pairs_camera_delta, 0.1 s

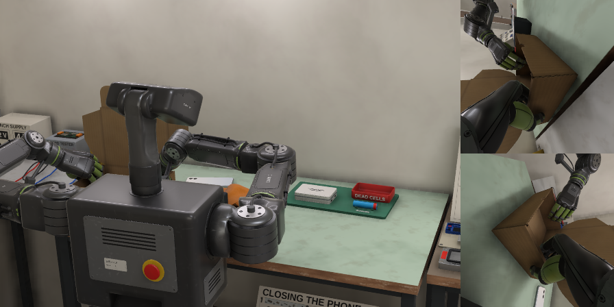R -193 101 2049, 20 62 76, -95 -8 31, 5, tips 15 36 124, 22 56 125, 4 56 125, -12 56 122, -27 52 109. L -407 85 2122, 25 45 86, -95 -7 32, 5, tips 15 -35 124, 21 -54 126, 4 -55 126, -13 -55 121, -28 -51 109. Base. Camera 1607, -3 -94 -33

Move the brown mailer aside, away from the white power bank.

R: position x=+2 y=+0 z=+1 rotation rx=-0.1 ry=+0.0 rz=+0.1 grip=-5 thumb thumb_x=+1 thumb_y=+2 thumb_z=-1 index index_x=+0 index_y=-3 index_z=-1 middle middle_x=+0 middle_y=-2 middle_z=-1 ring ring_x=+0 ring_y=-2 ring_z=-1 little little_x=+1 little_y=+0 little_z=+0 | L: position x=+0 y=+1 z=+1 rotation rx=+0.0 ry=-0.1 rz=-0.1 grip=-5 thumb thumb_x=+0 thumb_y=-4 thumb_z=-1 index index_x=+0 index_y=+1 index_z=+0 middle middle_x=+0 middle_y=+3 middle_z=-1 ring ring_x=+0 ring_y=+1 ring_z=+0 little little_x=+0 little_y=-1 little_z=+0 | base forward=+0 left=+0 turn_left=+0.0
